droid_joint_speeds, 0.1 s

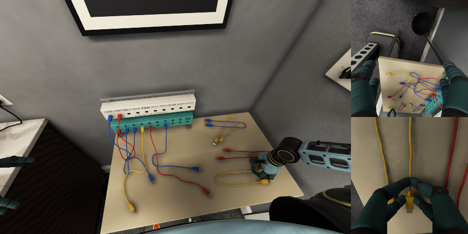R joints 26 99 -76 120 70 -43 39, 256 -429 811, 0 1 -100, 99 -14 0, 0, tips 19 -3 131, 19 6 132, -19 13 131, -19 -12 131. L joints 95 114 -95 119 103 -86 -165, 303 439 1021, 5 -26 -96, 99 16 1, 112, tips 18 66 131, 19 -66 131, -19 -66 131, -19 66 131. Torso joints 754. Base. Camera 127 -13 1449, 63 -11 -77, -17 -99 0

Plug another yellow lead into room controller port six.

[0.19, -0.09, 0.43, 0.26, 0.14, -0.64, -0.42, 1.00, 0.000, -0.009, 0.007, 0.000, 0.000, 0.000, 0.000, 0.000, 0.000, 0.000, 0.000, 0.000, 0.00, -0.01, 0.00, 0.00, 0.00, 0.00, 0.01, 0.00, 0.000, 0.000, 0.000, 0.000, 0.000, 0.000, 0.000, 0.000, 0.000, 0.000, 0.000, 0.000, -0.001, 0.000, 0.000, 0.00]
